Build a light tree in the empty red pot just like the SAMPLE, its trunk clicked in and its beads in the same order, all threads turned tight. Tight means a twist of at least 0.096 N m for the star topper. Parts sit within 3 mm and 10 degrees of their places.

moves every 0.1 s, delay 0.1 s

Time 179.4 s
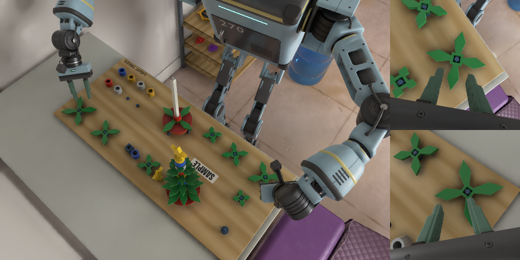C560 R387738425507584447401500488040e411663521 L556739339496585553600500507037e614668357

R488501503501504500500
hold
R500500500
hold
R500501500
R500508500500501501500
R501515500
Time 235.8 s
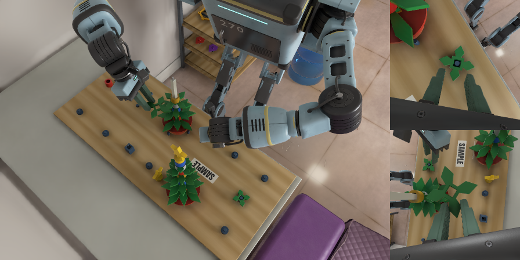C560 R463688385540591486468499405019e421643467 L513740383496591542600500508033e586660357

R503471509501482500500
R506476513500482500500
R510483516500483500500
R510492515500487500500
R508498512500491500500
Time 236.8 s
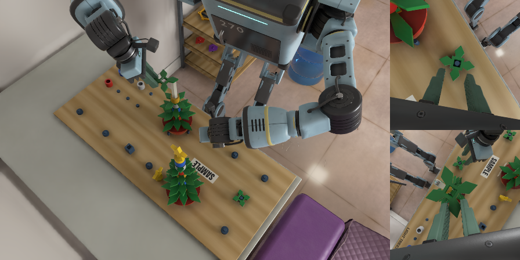C560 R468676394542591503506500400019e423640466 L513740383496591542600500508033e586660357

R512503514500501500500
R514503517500502500500e495497511
R512503515e495498511
R508507509e497500506
R503511503
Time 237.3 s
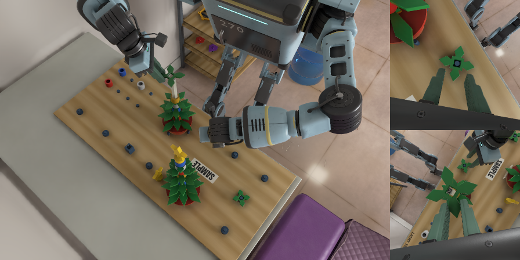C560 R474678401542591502504500400019e421640471 L513740383496591542600501508033e586660357

R500514500
R499514500500501500500
R500518501
R500522500
R500529500
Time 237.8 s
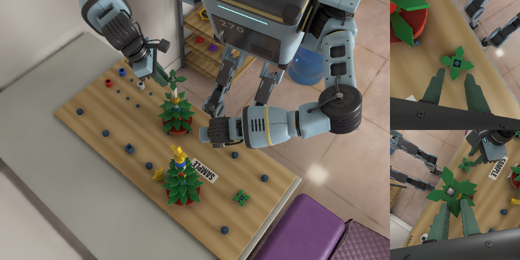C560 R474686401542591501503500400019e419644471 L513740383496591542600500508033e586660357

R500534500
R500531500
R500524500e498508501
R500517500
R500511501500500500515
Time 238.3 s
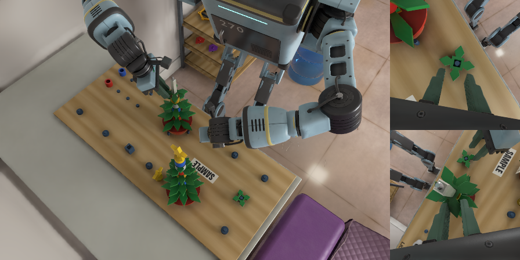C560 R474701401542591501503500400019e418650471 L513740383496591542600500508033e586659357

R500506500
hold
R500500500
R499498500
R495492500
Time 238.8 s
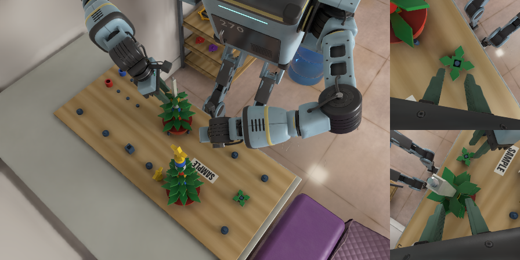C560 R474703401542591501503500400034e418651471 L513740383496591542600500508033e586660357

R488487501500499500509
R476490506500496500500
R465498512500493499500
R459508518500492498500
R458515522500491498500e490510525
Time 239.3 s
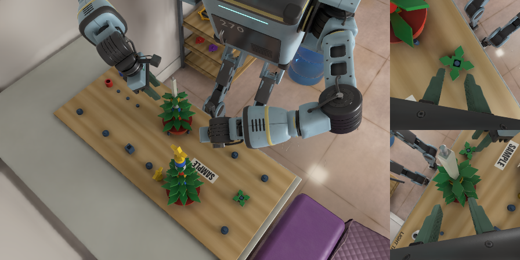C560 R462700405543590504510500401043e415652478 L513740383496591542600501508033e586660357

R459520525501491499500e491510525
R462523527501491499500e493510522
R463525528501490499500
R465524528500490499500
R466527530501491499500
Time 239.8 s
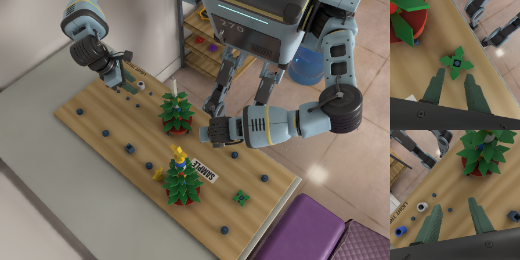C560 R440713420544589513529500404043e411658490 L513740383496591542600500508033e586659358

R466525531500491499500
R467526532500491499500
R469526533501491499500
R469526533501491499500e498506515
R470526533501490499500
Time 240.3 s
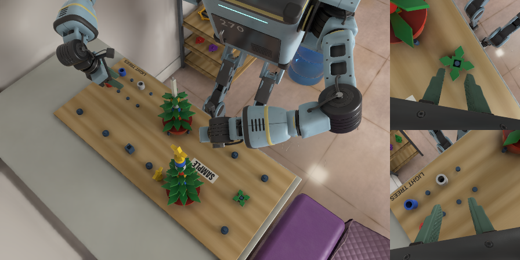C560 R424725436543588521543500410043e410664501 L513740383496591542600501508033e586660357

R472524531500491499500
R475522529500492499500
R480519523501494499500
R487513516501496500500
R494506508
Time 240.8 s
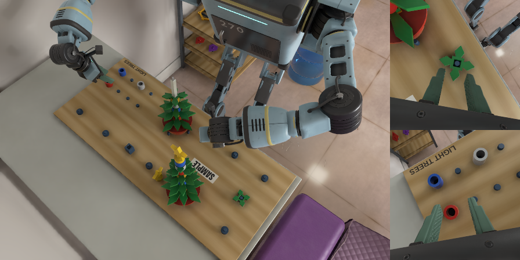C560 R411737450542586527555499417043e410667507 L513740383496591542600500508033e586660357

R498502503500499500500
hold
hold
R500508499
R500516498500500501500
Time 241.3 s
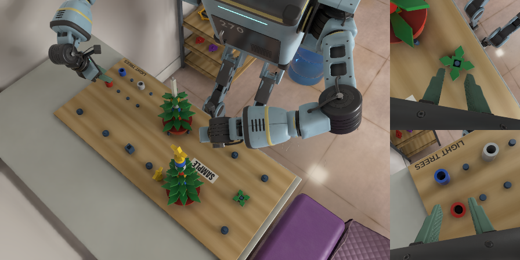C560 R410738452542587528557500418043e410668507 L513740383496591542600500508033e586660357

R500520498
R500518499
R500512500
R500507500
hold
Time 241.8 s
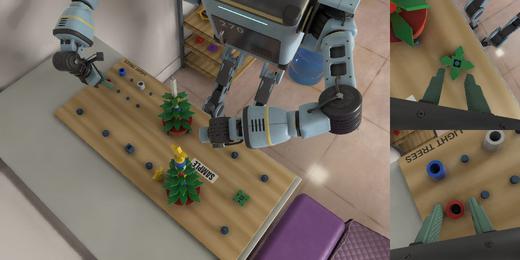C560 R410747451541587528557500418043e410671504 L513740383496591542600500508033e586660357

hold
R500500500500500500473
hold
hold
hold
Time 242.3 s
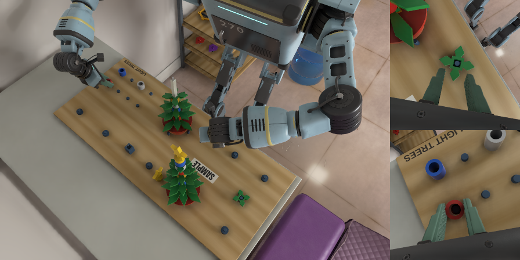C560 R410747451541587528557500418027e410671504 L513740383496591542600500508033e586660357

R500498500
R500490500
R502480498500502500500e499490502
R508472495500506500500
R514466490500511500500
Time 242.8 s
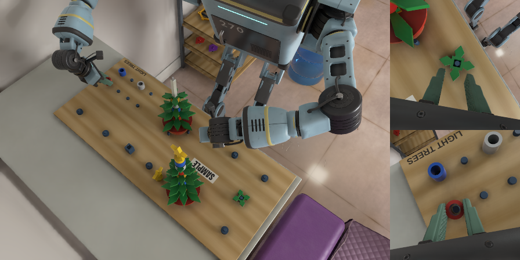C560 R410741451541587527555500416027e410667506 L513740383496591542600500508033e586660357

R523464485500516500500
R530463481501518500500
R534463478500519499500
R536465476500519499500
R537466476500520499500e500488500
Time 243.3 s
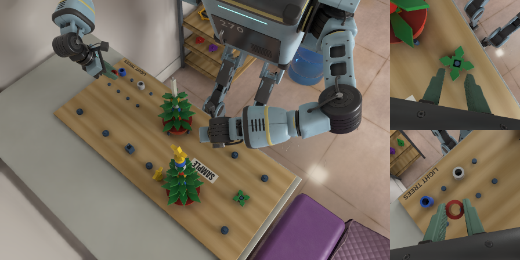C560 R425722441548587513527500404027e410663510 L513740383496591542600500508033e586660357

R537467476500520500500
R536468476500520500500
R536468476500520500500
R537468475500520499500
R536468476500519499500
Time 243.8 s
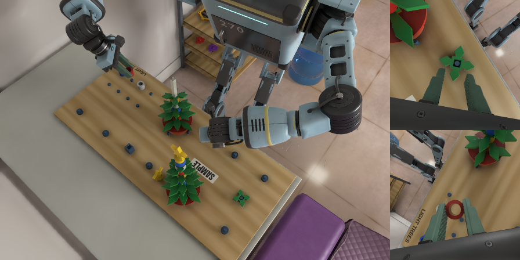C560 R445704428549587495491500400027e410657507 L513740383496591542600500508033e586660357

R536468476500519500500e501484486
R535468475500519500500e503480484
R535468475500520500500e504478481
R534468477500520500500
R533466478500519500500
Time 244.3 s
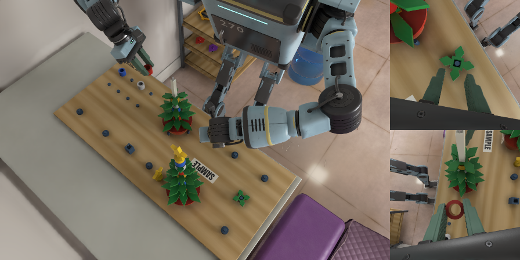C560 R465686414543587477453500412027e412646498 L513740383496591542600500508033e586660357

R530468479500518499500
R523476483500514499500
R515484489500509500500
R507492495500505500500
R502497498
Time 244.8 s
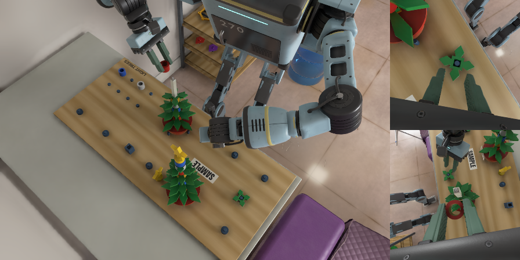C560 R476674407538587468435500424027e415638490 L513740383496591542600500508033e586660357

hold
R500500500
R501500499 L500502500
R505501494 L501508500
R509502489e504495488 L501516500500501499500
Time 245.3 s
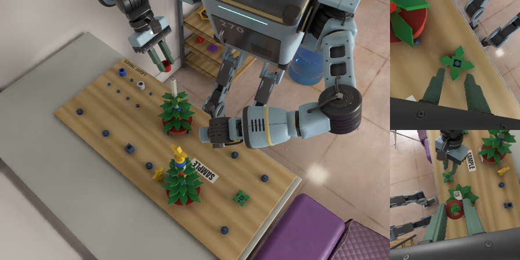C560 R477674406538587468435500424027e416638488 L513741383496591542600500508033e586661357

R511502487499500500500e506493486 L501519500
R510502487 L500517500
R506508493 L501512500
R502513498 L500506499
R500516500
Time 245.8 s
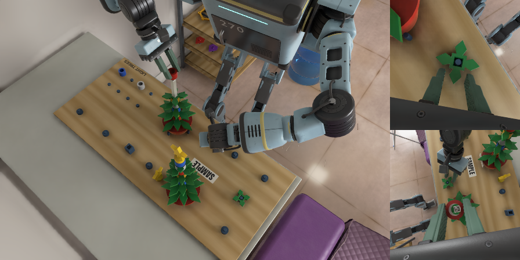C560 R481678401538587467435500424027e417637483 L514749383497591542600500507033e584665358

R500517500 L500501500500500500475
R500525500 L500500500
R500533500
R500535501
R500530500e498510498 L500498500
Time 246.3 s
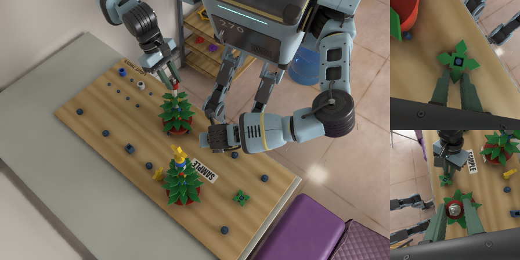C560 R481692401538587467435500424027e415643482 L514749383497591542600500507018e584665358

R500523500e499505499 L500490501
R500515500500500500516 L500480502500498500500
L500470505500495500500e509479499
R500501500 L500461508500491500500e511471500
L499453512500487500500
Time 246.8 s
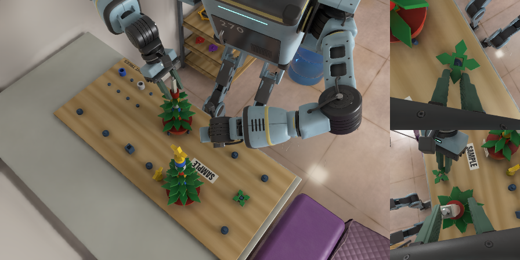C560 R481699400538586467435500424043e415644481 L513736385494591541599500514018e587657357

R499500501 L498449514501484500500
R495493505500499500500 L496447515501483500500
R490487510500497500500 L494447515501483500500
R483493518500492500500 L492446516500483500500e507463509
R476506525500486500500 L490447516500483500500e504460512
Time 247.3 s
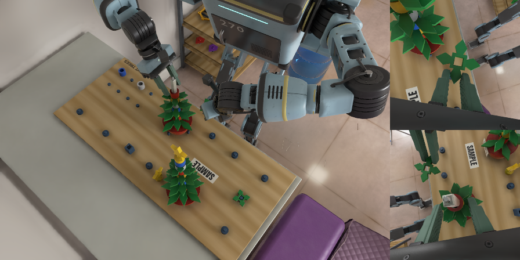C560 R476696406540587471441500419043e414645487 L510705394480591537588500547018e594639360

R474517529500482500500 L486448516500483500500
R474523528500481500500 L482449515501483500500
R475528527500481500500 L478453513501484500500
R476529527500481500500 L475458511501485500500
R477530527500480500500 L476471509500488500500e484478515
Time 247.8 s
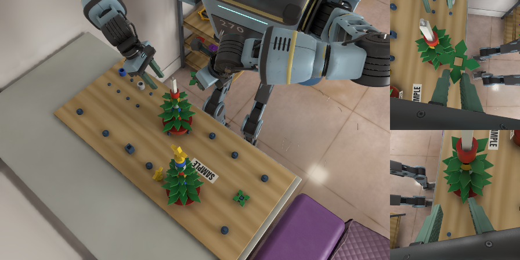C560 R463708420548586484469499405043e410656501 L501682400471591530572500569018e591622367

R478531527500480500500 L480483505500492500500e485484512
R478532527500481500500 L489492501500496501500e492493506
R478531527500481501500
R479532528500480501500
R480531528500481500500e500506509 L500500500500500500500
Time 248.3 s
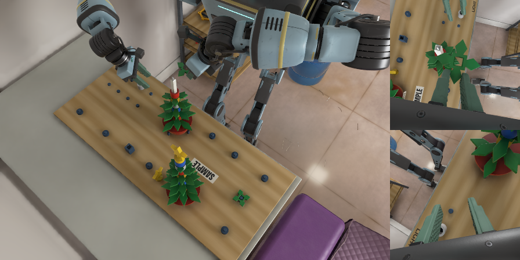C560 R452725435550587502505499400043e410663508 L495678401468591528567500575018e587618370

R481530528500482500500
R482527525500483500500
R486521521500486500500
R491515514500490501500
R496508507500495501500
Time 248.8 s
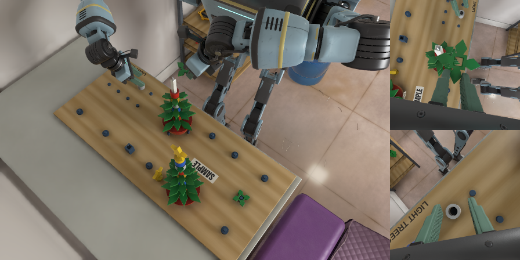C560 R443738447548587516532499405043e410666512 L495678401468591528567500575018e587618370

hold
R500500500
hold
R500501500 L499500500
R500507500 L495501498
R499515501 L489502495
R499518500 L483503493
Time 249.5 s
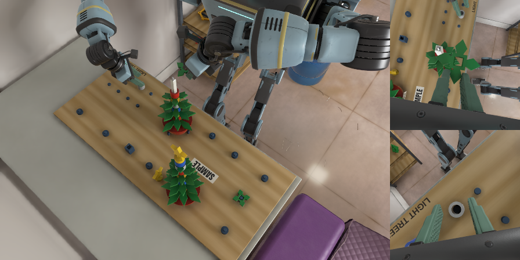C560 R443740447547587516533500406043e410668511 L494678401469591528567500575018e585619370

R499517500 L480503492
R500511500 L483502493
R500506501 L487503495
R500502500 L493507497
R500501500501500500473 L498511499
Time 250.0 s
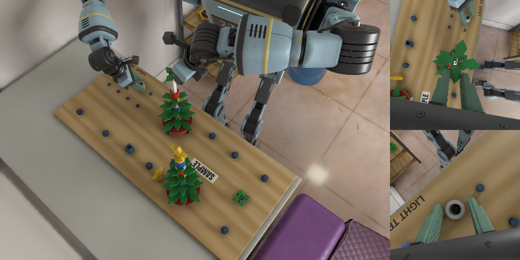C560 R443747448547587516533500406043e410670510 L485680398469591528567500575018e578622370

L500513500
R500500500500500500500 L500515500
L500519500500501500500e497504498
R500498500 L500523500
R500491499 L500524499
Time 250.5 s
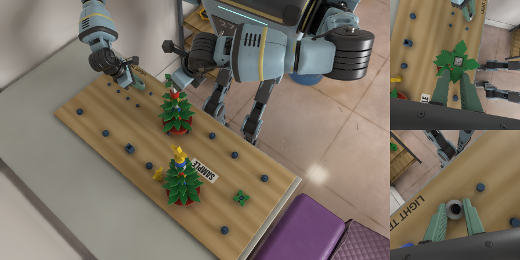C560 R443747447547587517533500406027e410669509 L485688397469591528567500574018e577625369

R501483499500501500500 L500524500
R503474496500505500500 L500517500
R507468492500509500500 L500512500500500500515
R511462485500513500500 L500505500
R516459481500516499500
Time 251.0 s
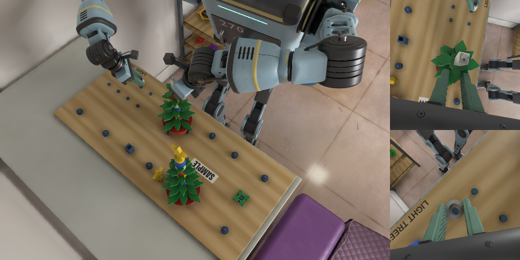C560 R446732444548587511522500402027e410665512 L485698398469591528567500574033e575629368

R518458478500518500500e500486498
R520460477500518500500e500485494 L501499499
R521460475500518499500e500486490 L505493496
R521461475500518499500e500488489 L510488490500501500500
R521461475500518500500e500486488 L518494479499505499500
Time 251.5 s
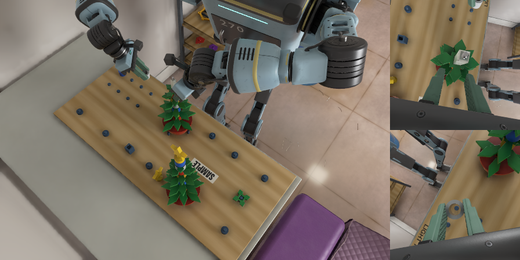C560 R455713433550587496492500400027e410658510 L487696396469591528567500574033e578628367

R521461474500518500500e501484485 L526506468499509499500e523511489
R522462473500518500500e502482482 L529517461499511499500
R521462473500518500500e503480481 L528523459498512499500
R520463474500518500500e504480480 L528528460498512498500
R520462475500518499500e506477479 L527528460498512498500
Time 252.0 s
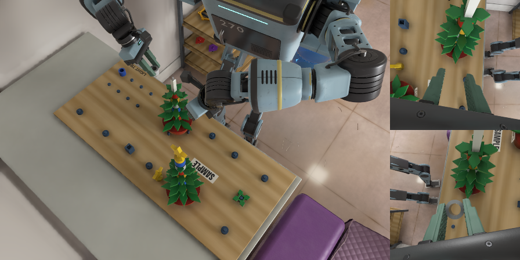C560 R466692419545587480460500409027e411648500 L500702378476592531580500561033e590637361

R519463476500517499500 L526528460498513499500
R517466478500515500500 L526528460498513499500
R513474483500512500500 L527529460498512499500
R508482488500508500500 L526528460498512499500
R504491494500505500500 L526529460497512499500
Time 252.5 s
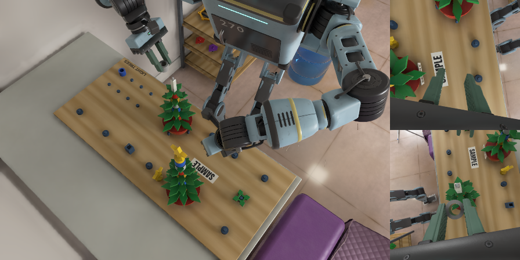C560 R475675408539587469437500422027e415638491 L514717357485593533591500541033e595650357

L525528460497512499500e500515498
L526528459497513499500
L525528460498513499500
L525528461498512499500
L523525465498511499500
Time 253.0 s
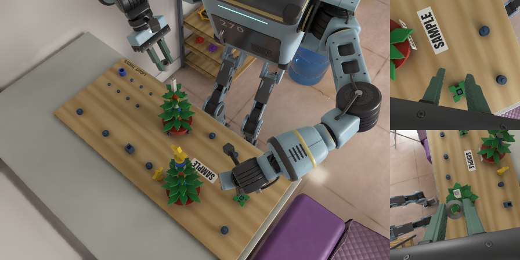C560 R476674407538587468435500424027e415637490 L528733335494594533598500519033e594660356

L518519472498508500500
L512513481498506500500
L506506490
hold
hold
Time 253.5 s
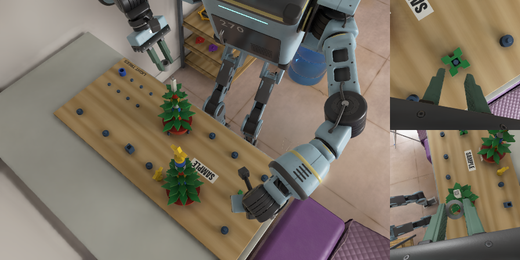C560 R476674407538587468435500424027e415637490 L535740324498595531600500507033e591665357

hold
R505501494 L499508501
R510502488 L498516501
R513503485e506494483 L499520501e494507501
R512503486e506494485 L499517500
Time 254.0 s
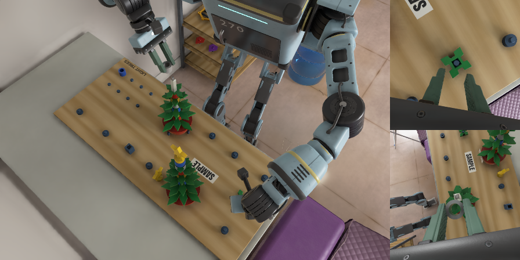C560 R478674404538587468435500424027e417636485 L534744325498595531600500507033e589668357

R507506492 L500511500
R502510498 L500506500
R500513501 L500502500
R500514501 L499501501500500500475
R500517500
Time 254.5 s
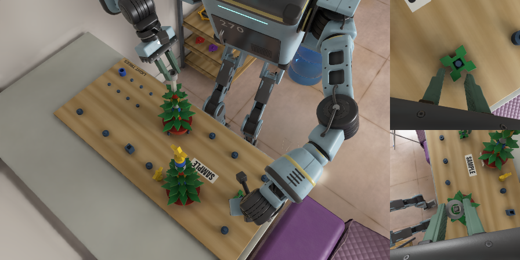C560 R481680401538587468435500424027e417637483 L534749325498595530600500508031e588669357

R500521499
R500522500
R499520500 L500498500
R499516500 L500491500
R500511500500500500516e499501501 L500481502
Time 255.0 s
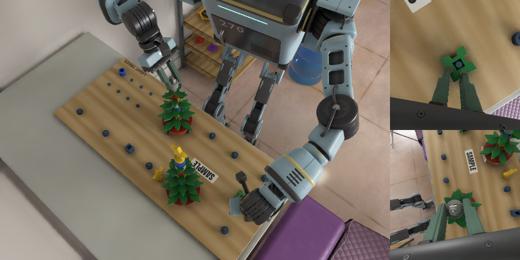C560 R481689401538587468435500424027e416642482 L534748325498595531600500508017e589669357

R500506500 L496472507
L492466514
L487462522501501500500
R499498501 L483460528
R496492505500499500500 L479461532e501474502
